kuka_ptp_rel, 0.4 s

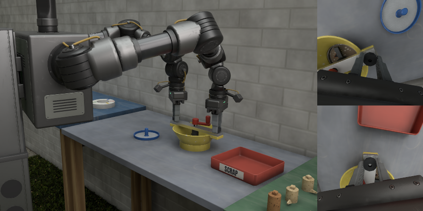R joints 106 13 -126 75 -62 23 31, 618 -183 101, 0 0 -100, -85 -53 0, 29. L joints 102 -2 -113 76 -70 17 -34, 563 23 101, 0 0 -100, 36 93 0, 30. Torso joints 696. Base. Camera -201 -1178 508, 48 84 -24, 87 -49 0

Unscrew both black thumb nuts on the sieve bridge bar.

R: PTP_REL {A1 0.02, A2 0.01, A3 -0.21, A4 0.16, A5 0.23, A6 -0.10, A7 -49.65}
R: GRIP(19.9)
L: PTP_REL {A1 -0.30, A2 0.04, A3 0.33, A4 -0.23, A5 -0.29, A6 -0.23, A7 50.23}
L: GRIP(20.2)
SET_torso({t1 1.1})
